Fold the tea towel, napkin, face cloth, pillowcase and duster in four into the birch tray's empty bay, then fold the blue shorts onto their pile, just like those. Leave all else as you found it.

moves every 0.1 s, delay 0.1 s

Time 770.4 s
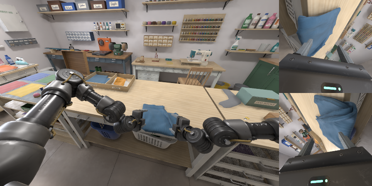C535 R553627343485553583486582445083e628564284 L512627352553553566514418555082e425553339

R500500499500500500503 L499500499501500500503e529468497
R500500490502500499500 L496500492502500500500e528478497
R500500478504500498500 L493500482504499500500
R497504476504500499500e516545479 L496505477503500500500e491528506
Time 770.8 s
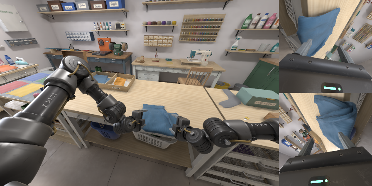C535 R552627342485552584486583446084e628565284 L511627352553552567513417554085e436541338

R498508486e519562469 L498509485502500500500e465552507
R499511496 L500512495501500499500
R499510500502500500500 L501512499501500499500
R499510499502500500500 L500511499502501499500
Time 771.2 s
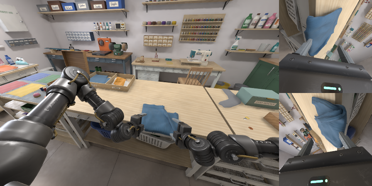C535 R552630335485550585487584448086e634583276 L510630346553550569513415552085e428555340

R503515497502501499500 L498513498
R501515497 L497516498502500499500
R499518498502500500500 L497518499502500499500
R499522498502500500500 L498521498502500499500
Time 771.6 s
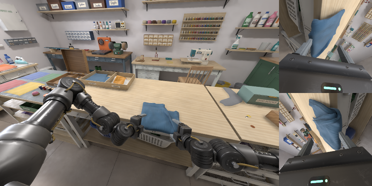C535 R552629335486549586488586450086e634592271 L509629345553549569513415551085e419565339

R501522496e469579438 L499520497502500499500e471572483
R501511497e468557444 L500511497e494600457
Re471525458 Le506569463
Re477495478 Le519544472
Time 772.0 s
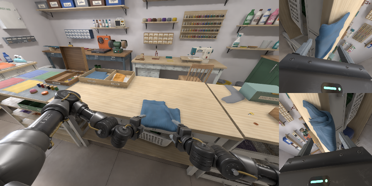C535 R551631333486549586488586450086e632610260 L508631344551550570514415551085e411581334

Re480486486 Le520546472
Re480486487 Le519546472
Re480485486 Le519545472
Re481485486 Le519545472
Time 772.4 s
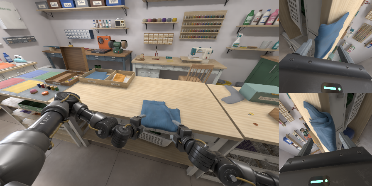C535 R552631333486548587488586451086e631613258 L508631344552550570514415550085e411581335

R500500500500500500500 L500500500500500500500
R500500500 L500500500
L501500500
R500503502e502494503 L504503500499501500500e514478508
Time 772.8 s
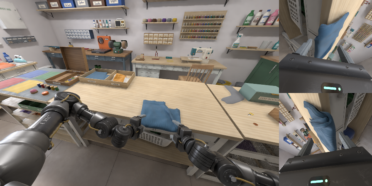C535 R552631333486548587488586451086e631613258 L508631344552549570513415550085e411581335

R501506505500499500500e505488506 L503506503498501501500e525459513
R502509507500499501500e504491503 L503508506498501500500e511482506
R503510506e502500499 L501511507499500500500
R501511505 L498513507500500499500
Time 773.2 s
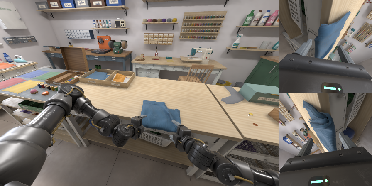C535 R552634335485548587488586451086e632611259 L510634346553551568514416552085e415575337

R500508506 L497508508502501499500e479545485
R502506509 L500506510e483536487
R503503512 L502503514e493511495
R504501515501499500500 L505498516e502490503
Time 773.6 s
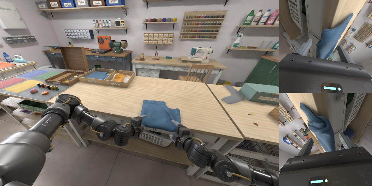C535 R553636338485548587488586450086e633610259 L509637348553550569514415551085e410586333

R504501515 L504501515e503491503
R504500515500500500500 L504500515e503492503
R503500515 L503500514e503493503
R503501515 L503501514
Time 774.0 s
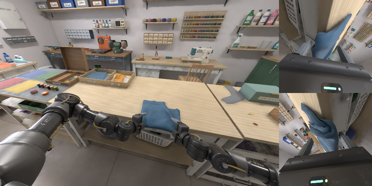C535 R554637344484547587488586451086e632607262 L511637355554549569514415550085e411582334

R504500514500500500494 L503500514500500500494
R502497509 L502497510
R501494503500500500492 L500494503500500500489
R499491499 L499491500
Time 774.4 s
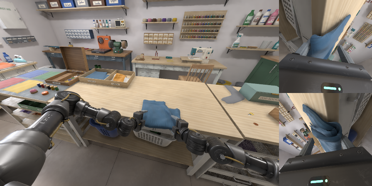C535 R556636349484547587488586451076e633604264 L513636360554549569514415550075e412580335

R500491499500500500489 L499492499500500500490
R500495499 L500495499
R500500499500500500490 L500499498500500500490
R499502498 L500502498
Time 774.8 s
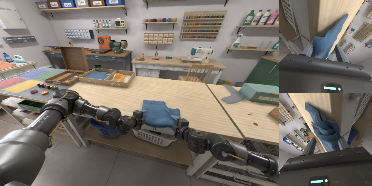C535 R556634349484547587488586451065e633603265 L512633360554549569514415550065e412578336

R500502499500500500490 L500503498500500500490
R500502499 L500503499
R500502499500500500490 L500502498500500500490
R499503498500500500490 L500502498500500500490
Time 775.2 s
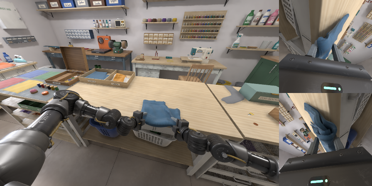C535 R556635348484547587488586451038e633604265 L512634359554549569514415550038e412579335

R499503498500500500491 L499502497500500500492
R499502498e500500499 L499503498
R499502498500500500492e500500499 L499503498500500500490
R500502498e500501498 L500502498
